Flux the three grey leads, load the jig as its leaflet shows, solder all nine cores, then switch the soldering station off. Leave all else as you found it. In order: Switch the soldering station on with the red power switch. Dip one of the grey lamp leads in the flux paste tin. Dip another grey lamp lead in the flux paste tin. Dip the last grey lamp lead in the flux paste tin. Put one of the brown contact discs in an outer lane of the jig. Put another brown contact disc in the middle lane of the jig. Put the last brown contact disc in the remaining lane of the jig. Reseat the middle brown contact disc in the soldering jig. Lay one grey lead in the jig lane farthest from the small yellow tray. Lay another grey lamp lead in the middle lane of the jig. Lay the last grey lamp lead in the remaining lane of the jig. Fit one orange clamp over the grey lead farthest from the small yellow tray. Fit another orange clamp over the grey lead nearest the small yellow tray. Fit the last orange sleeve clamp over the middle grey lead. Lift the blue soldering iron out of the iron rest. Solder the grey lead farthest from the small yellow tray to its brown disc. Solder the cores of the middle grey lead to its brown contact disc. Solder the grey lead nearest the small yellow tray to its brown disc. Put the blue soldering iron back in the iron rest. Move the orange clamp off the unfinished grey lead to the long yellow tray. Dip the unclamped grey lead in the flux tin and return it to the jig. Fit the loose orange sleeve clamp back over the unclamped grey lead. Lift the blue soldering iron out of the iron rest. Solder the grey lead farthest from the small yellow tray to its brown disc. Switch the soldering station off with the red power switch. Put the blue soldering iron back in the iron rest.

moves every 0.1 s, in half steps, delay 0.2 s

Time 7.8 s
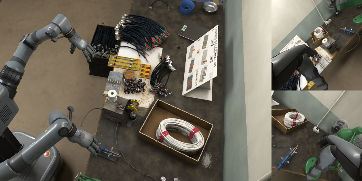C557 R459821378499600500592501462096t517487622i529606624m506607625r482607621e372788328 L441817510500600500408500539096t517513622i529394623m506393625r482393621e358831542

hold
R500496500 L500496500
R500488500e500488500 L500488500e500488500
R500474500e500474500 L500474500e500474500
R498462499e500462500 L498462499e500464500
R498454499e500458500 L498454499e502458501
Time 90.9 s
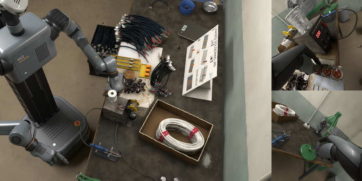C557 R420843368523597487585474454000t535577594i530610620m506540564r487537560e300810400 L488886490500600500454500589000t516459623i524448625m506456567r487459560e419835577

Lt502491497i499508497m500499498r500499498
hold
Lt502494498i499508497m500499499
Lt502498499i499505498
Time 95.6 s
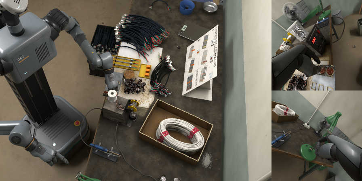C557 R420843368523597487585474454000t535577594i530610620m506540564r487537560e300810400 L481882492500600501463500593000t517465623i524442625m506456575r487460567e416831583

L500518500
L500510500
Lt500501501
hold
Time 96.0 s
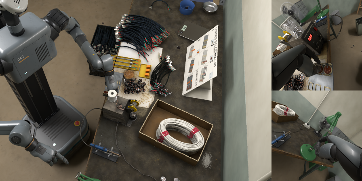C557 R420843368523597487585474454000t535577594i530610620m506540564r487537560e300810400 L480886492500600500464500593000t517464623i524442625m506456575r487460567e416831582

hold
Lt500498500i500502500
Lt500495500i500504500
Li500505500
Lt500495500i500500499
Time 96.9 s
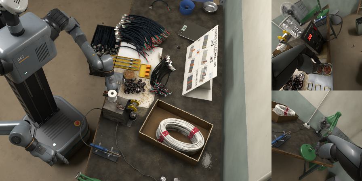C557 R420843368523597487585474454000t535577594i530610620m506540564r487537560e300810400 L480886492500600501464500593000t517459623i524445625m506456575r487460567e416831582

Lt501499500i500503499m500500497r500500497
L499498502m500500497r500500497
L500496500t501498499m500500497
L502494501i500504499r500499498
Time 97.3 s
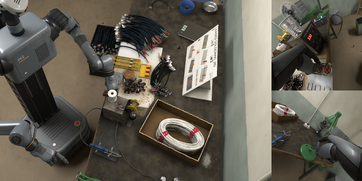C557 R420843368523597487585474454000t535577594i530610620m506540564r487537560e300810400 L480886492500600500464500593000t517459623i524446625m506456571r487460563e416831582

L502494499
L500496500m500500499
L500498500t501496499
hold
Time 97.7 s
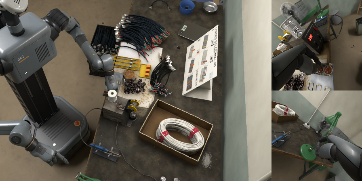C557 R420843368523597487585474454000t535577594i530610620m506540564r487537560e300810400 L481885492500600500464500593000t517460623i524447625m506456568r487459560e416831582

hold
hold
L499500498
hold
L499502498
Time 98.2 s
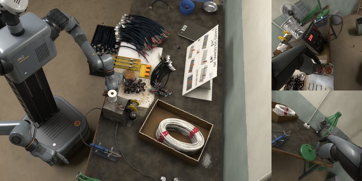C557 R420843368523597487585474454000t535577594i530610620m506540564r487537560e300810400 L481885492500600500464500593000t517459623i524447625m506456568r487459560e417831582

L499504498
L501506498
L500504500
L500502500
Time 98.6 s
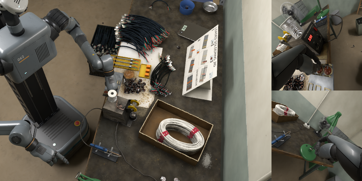C557 R420843368523597487585474454000t535577594i530610620m506540564r487537560e300810400 L480886491500600501464500593000t517459623i524447625m506456568r487459560e416832582

hold
hold
hold
hold
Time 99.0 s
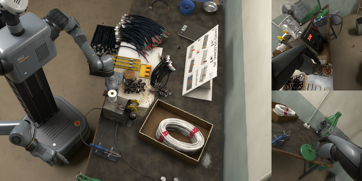C557 R420843368523597487585474454000t535577594i530610620m506540564r487537560e300810400 L480886491500600500464500593000t517459623i524447625m506456568r487459560e416832582

Lt500498499i500502499
Lt500499500i500501500
Lt500501500i500499500
Lt500502500i500498500
Lt500503500i500497500
hold
Li500498500m500500502r500500502
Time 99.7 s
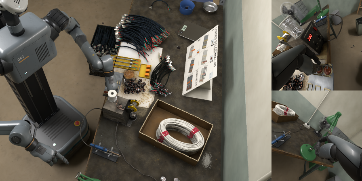C557 R420843368523597487585474454000t535577594i530610620m506540564r487537560e300810400 L480886491500600500464500593000t516461623i524445625m506456568r487459560e416832582

Lt500502500m500500504r500501504
L499490502t501502500i500499500m500500504e494502498
L499472502i500499500m500500504r500500503
L513456506m500500503r500500502
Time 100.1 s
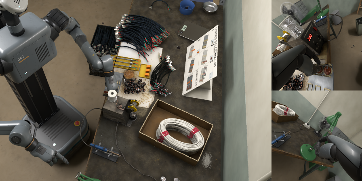C557 R420843368523597487585474454000t535577594i530610620m506540564r487537560e300810400 L480886491500600500464500593000t516464623i524443625m506456570r487460563e416832582

L538450520r500500502
L553456526m500500502
L551474524r500500501
L537488517
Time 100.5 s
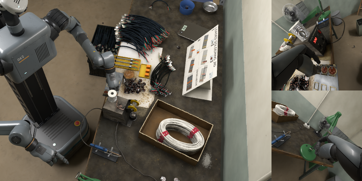C557 R420843368523597487585474454000t535577594i530610620m506540564r487537560e300810400 L484878493500600500464500593000t517465623i524442625m506456574r487460566e419830583

hold
L504498501
hold
L500500500
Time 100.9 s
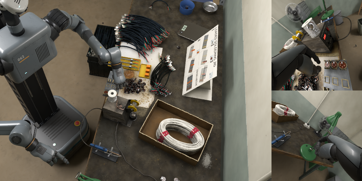C557 R420843368523597487585474454000t535577594i530610620m506540564r487537560e300810400 L492874497500600500464500593000t517465623i524442625m506456575r487460566e424828585

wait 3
Lt499502501i500497501
Lt499512503i501486503
Lt500528503i503469503
Lt501539499i504461499
